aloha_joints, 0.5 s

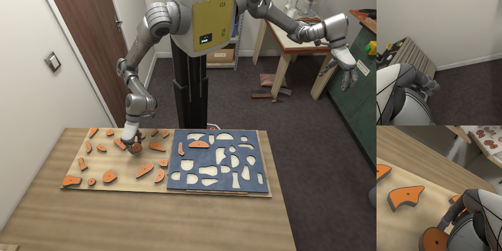R joints -37 26 9 130 -2 -73 60, 259 -544 942, 0 0 -100, 57 -82 0, 28, tips 13 18 134, 17 79 135, 7 47 72, -11 44 64. L joints 23 54 -17 129 40 -91 46, 582 340 1162, 0 0 -100, -100 0 0, 104, tips 9 10 133, 25 -112 135, 6 -113 135, -11 -113 131. Torso joints 915. Base. Camera 892 -568 1737, -58 30 -75, 51 86 -6
[0.398, 0.940, -0.291, 2.243, 0.698, -1.588, 0.795, 1.00, 0.009, 0.010, 0.133, 0.025, -0.112, 0.135, 0.006, -0.113, 0.135, -0.011, -0.113, 0.131, -0.652, 0.460, 0.148, 2.262, -0.029, -1.266, 1.041, 0.27, 0.013, 0.018, 0.134, 0.017, 0.079, 0.135, 0.007, 0.047, 0.072, -0.011, 0.044, 0.064, 0.915, 0.000, 0.000, 0.000]

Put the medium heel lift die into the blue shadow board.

[0.397, 0.939, -0.292, 2.243, 0.698, -1.588, 0.794, 1.00, 0.009, 0.010, 0.133, 0.025, -0.112, 0.135, 0.006, -0.113, 0.135, -0.011, -0.113, 0.131, -0.470, 0.483, 0.040, 2.275, -0.060, -1.417, 1.020, 0.13, 0.014, 0.030, 0.132, 0.018, 0.068, 0.133, 0.007, 0.048, 0.068, -0.011, 0.045, 0.061, 0.915, 0.000, 0.000, 0.000]
